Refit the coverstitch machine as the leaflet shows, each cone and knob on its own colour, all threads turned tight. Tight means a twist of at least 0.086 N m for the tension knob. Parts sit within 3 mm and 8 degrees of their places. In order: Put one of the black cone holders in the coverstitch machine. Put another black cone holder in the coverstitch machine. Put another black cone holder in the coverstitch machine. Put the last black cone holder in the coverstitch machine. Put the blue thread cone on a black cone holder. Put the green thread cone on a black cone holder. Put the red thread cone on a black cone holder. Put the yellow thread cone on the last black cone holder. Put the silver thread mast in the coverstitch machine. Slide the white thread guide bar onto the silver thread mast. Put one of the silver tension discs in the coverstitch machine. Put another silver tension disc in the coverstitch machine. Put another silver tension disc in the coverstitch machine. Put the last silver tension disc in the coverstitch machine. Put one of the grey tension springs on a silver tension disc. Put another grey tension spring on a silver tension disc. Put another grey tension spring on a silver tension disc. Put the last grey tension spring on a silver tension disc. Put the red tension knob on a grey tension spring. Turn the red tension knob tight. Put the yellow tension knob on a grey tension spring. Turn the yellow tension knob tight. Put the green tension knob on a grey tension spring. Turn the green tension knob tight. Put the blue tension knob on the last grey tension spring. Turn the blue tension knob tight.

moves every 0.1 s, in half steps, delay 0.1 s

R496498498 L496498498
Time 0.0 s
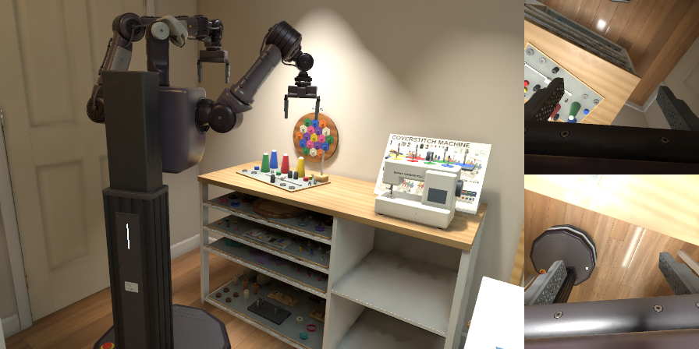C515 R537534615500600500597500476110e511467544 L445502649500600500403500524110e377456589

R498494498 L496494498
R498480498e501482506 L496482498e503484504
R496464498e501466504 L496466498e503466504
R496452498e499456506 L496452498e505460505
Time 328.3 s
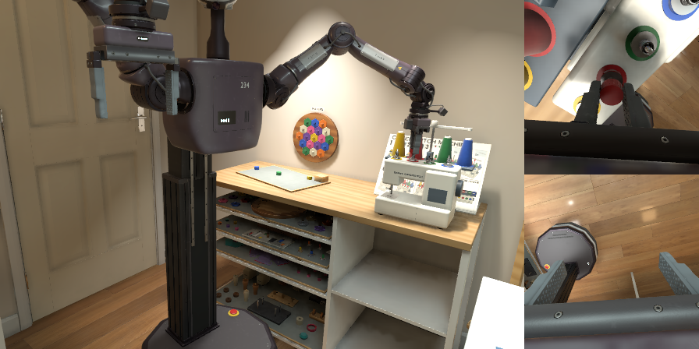C515 R446513399500600500429500430110e399446458 L640559580500600500475500403025e563460586

L498498500500602498500e502502496
L498498500500604498500e502502496
L498498502500604500500e502502496
L498498502500604500500e504502497
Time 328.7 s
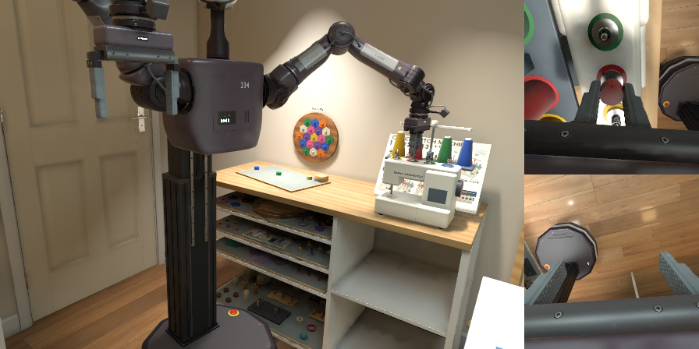C515 R447513399500600500429500429110e399446458 L640559580500600500413500450025e563460586

L498498500500604500500e504504497
L498498500500604500500e502504496
L498498500500602500500
L498498500500602498500
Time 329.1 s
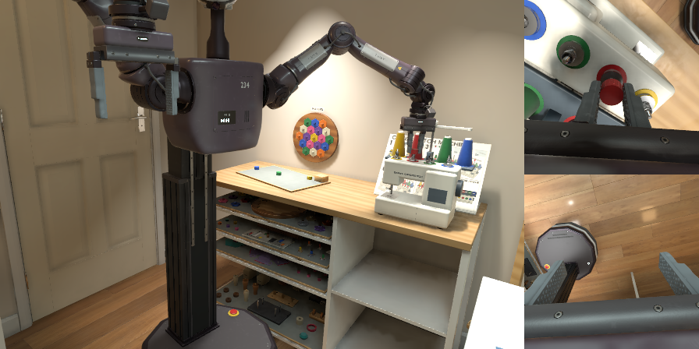C515 R446513399500600500429500429110e399446458 L640559580500600500404500527025e563459585

L498498500500596498500
L498498500500560500500
L498498500500520500500
hold
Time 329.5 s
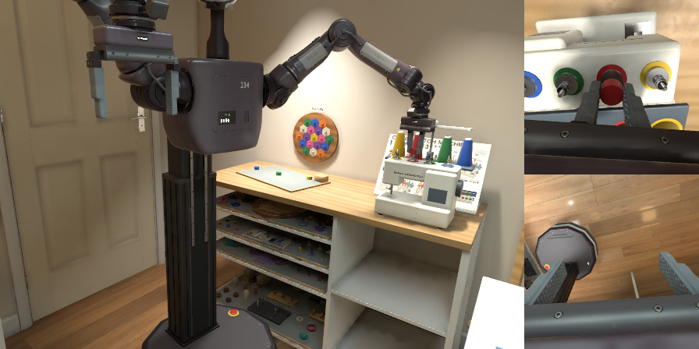C515 R447513399500600500429500429110e399446458 L640559580500600500433500575025e562458581

hold
L498498502500500500509
hold
hold
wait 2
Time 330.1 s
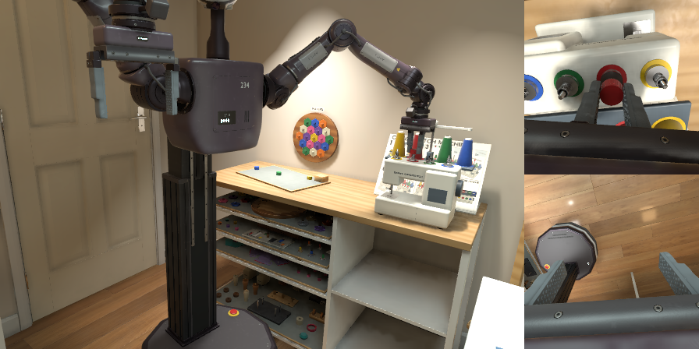C515 R446513399500600500429500430110e399446458 L640559580500600500434500575025e562458581

hold
hold
hold
L498498500500476500500
L498498500500432500500
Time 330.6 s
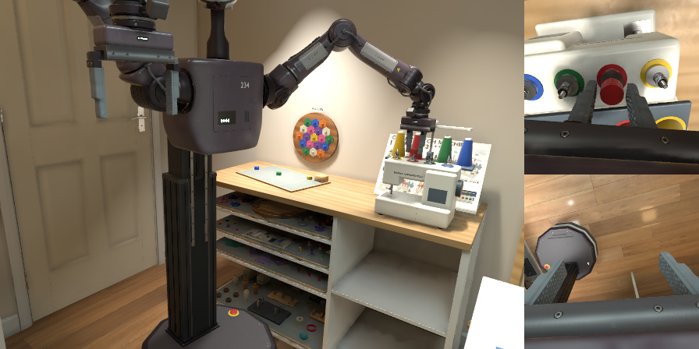C515 R446513399500600500429500430110e399446458 L640559580500600500428500569034e562458582

L498498500500404500500e507514527
L496498501500398500500
L496498501500398500500
L498498502500396500500
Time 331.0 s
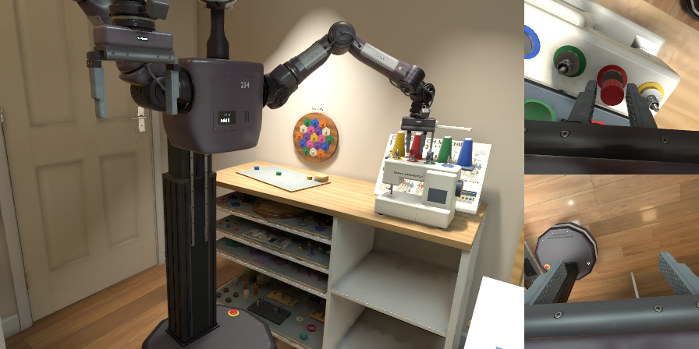C515 R447513399500600500429500429110e399446458 L640559580500600500400500500034e563461588

L498498500500396500500
L498498500500396500500
L498498502500398500500
L498498502500398500500
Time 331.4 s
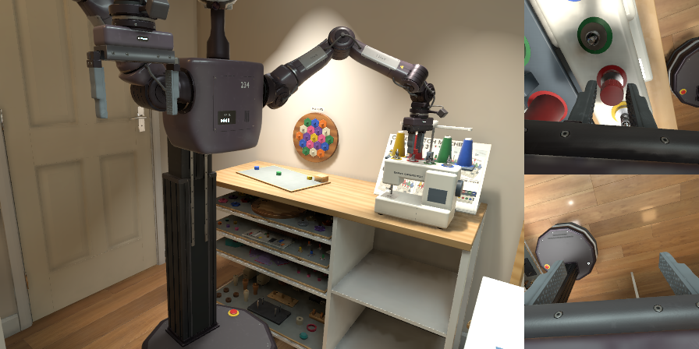C515 R447513399500600500429500429110e399446458 L640559580500600500430500428034e565465593

L496498501500396500500
L496498500500396500500
L498498500500396500500
L498498502502396500500
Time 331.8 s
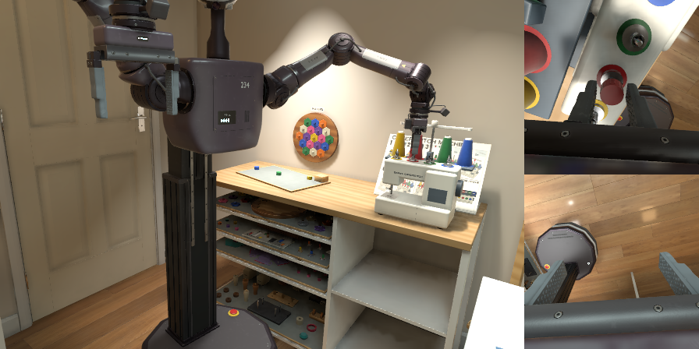C515 R447513399500600500429500430110e399446458 L640559580500600499493499400034e567469597

L498498502502396500500
L496498500500398500500
L496498500500398498500
L496498501500396500500e502506498
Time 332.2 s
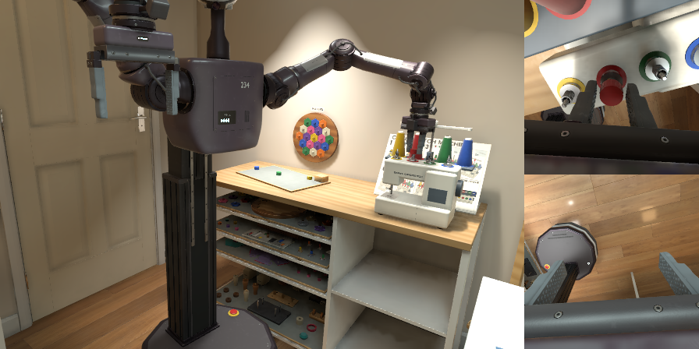C515 R447513399500600500429500430110e399446458 L640559580500600500574500433034e568474599

L496498501500396500500e501496492
L498498500500396500500e503500494
L498498500500396500500e503502494
L496498501500396500500e501500494
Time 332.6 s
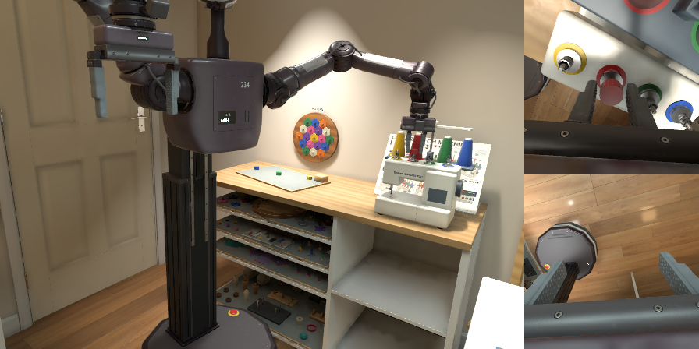C515 R446513399500600500429500430110e399446458 L640559580500600500600500497034e568474599

L496498500500396500500e500500496
L496498500500396500500e503500494
L498498502500396500500e503502494
L498498502500396500500e500502496
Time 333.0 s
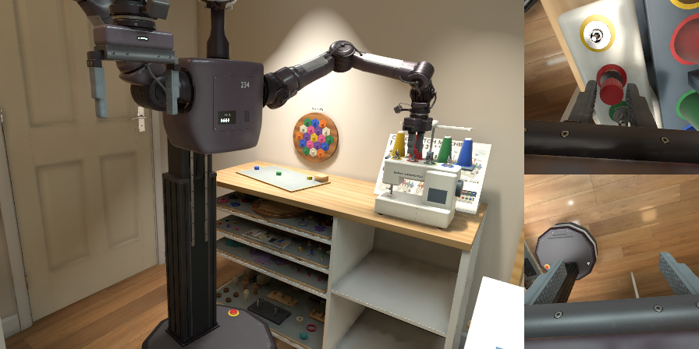C515 R447513399500600500429500430110e399446458 L640559580500600500572500569034e568474599

L496498501500420500500
L496496500500462500500
hold
hold
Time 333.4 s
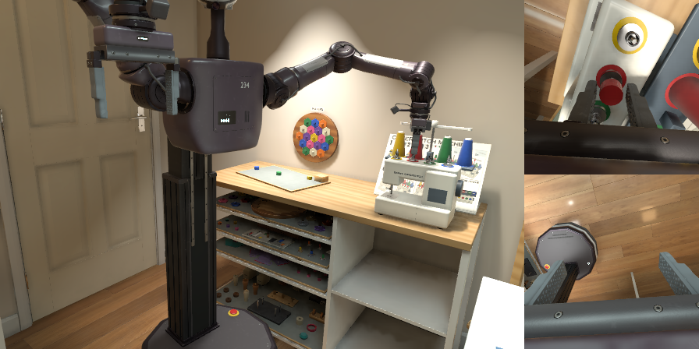C515 R447513399500600500429500430110e399446458 L640559580500600500533500595034e568474599

hold
hold
L496498501500500498497
hold
L498498502500500500500
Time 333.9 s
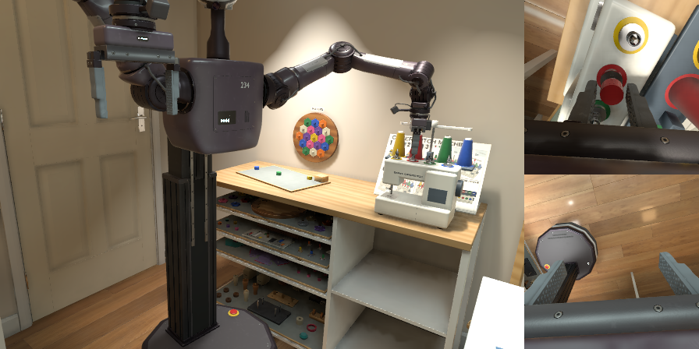C515 R447513399500600500429500430110e399446458 L640559580500600500533500594034e568474600

hold
hold
L496498500500500500497
hold
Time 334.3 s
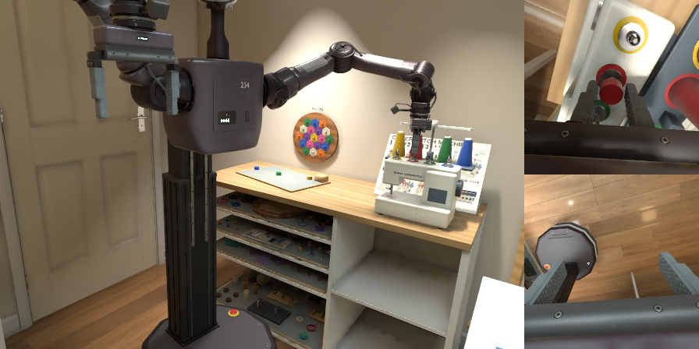C515 R447513399500600500429500429110e399446458 L640559580500600500533500594028e568474599

L496498501500500500497
hold
L498498502500500500497
hold
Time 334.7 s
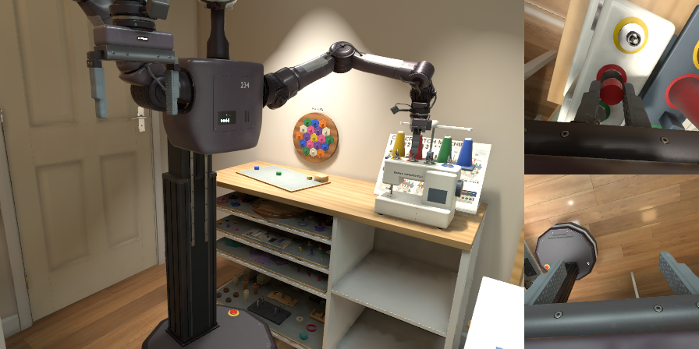C515 R446513399500600500429500430110e399446458 L640559580500600500533500594025e568474599

hold
L498498502500508500500
L498498500500544500500
L498498500500584500500e494480485
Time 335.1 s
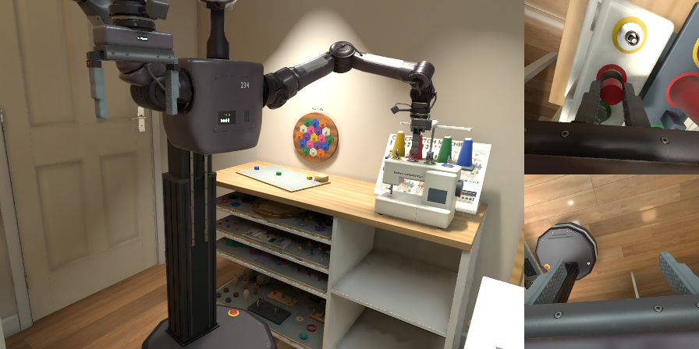C515 R446513399500600500429500430110e399446458 L640559580500600500546500589025e568474599

L498498500500600498500
L498498502500604500500
L498498502500604500500
L498498502500604500500
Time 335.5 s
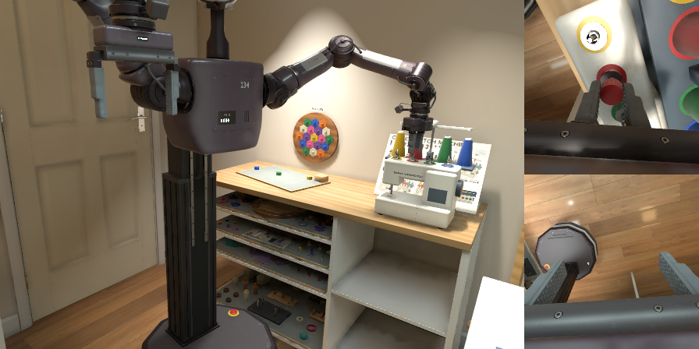C515 R446513399500600500429500430110e399446458 L640559580500600500596500530025e566469596

L498498502500604500500
L498498502500602498500
L498498502500602498500
L498498502500604500500e494478469
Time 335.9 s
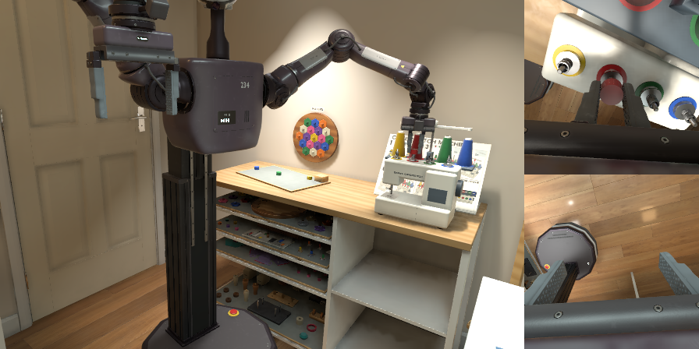C515 R446513399500600500429500430110e399446458 L640559580500600500583500444025e565464592

L498498502500604500500
L498498502502602498500
L498498502500604498500e497490479
L498498502500604500500e500498488
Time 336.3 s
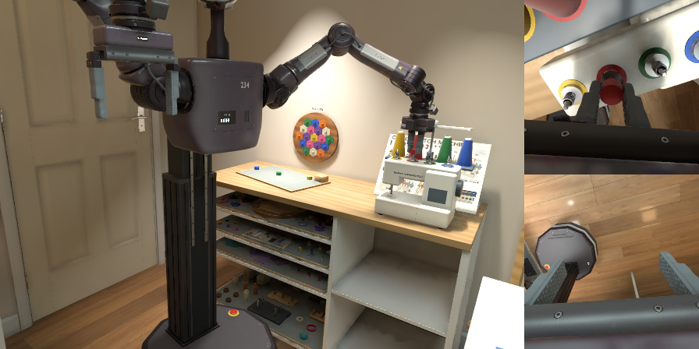C515 R446513399500600500429500429110e399446458 L640559580500600500526500404025e563460587

L498498502500602500500e503502494
L498498502500602500500e502502496
L498498502500604500500e502502496
L498498502500604498500e502502496
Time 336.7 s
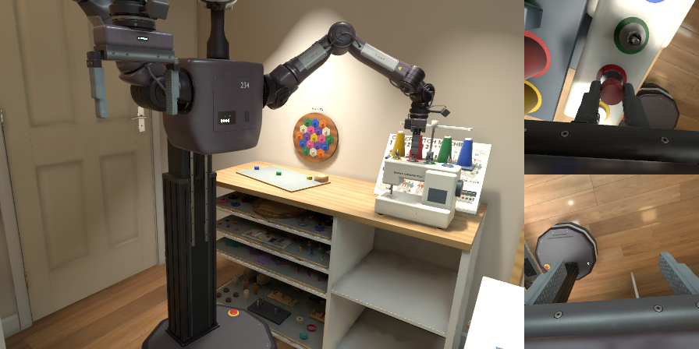C515 R446513399500600500429500430110e399446458 L640559580500600500450500414025e563460586

L498498500500604498500e502502498
L498498500500604500500e504504497
L498498502500604500500e503502492
L498498502500604500500e503500492
